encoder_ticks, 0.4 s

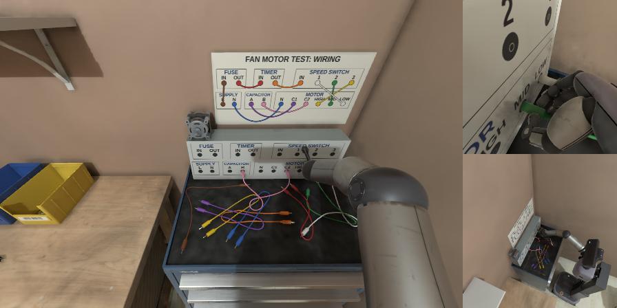R joints 117 10 4 68 94 30 -18, 702 -282 1007, 63 15 -76, 11 -99 -10, 5, tips 14 27 90, 15 52 91, 5 37 59, -8 34 53. Torso joints 844. Base. Head 6 38. Camera 139 7 1529, 78 8 -62, 10 -100 0
3374,2164,2097,2820,3114,2387,1838,5,14,27,90,15,52,91,5,37,59,-8,34,53,844,0,0,2048,2113,2479

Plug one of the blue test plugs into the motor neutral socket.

3478,2182,2049,2957,2978,2278,1890,9,14,24,91,14,55,92,5,36,63,-8,34,56,844,0,0,2048,2112,2479
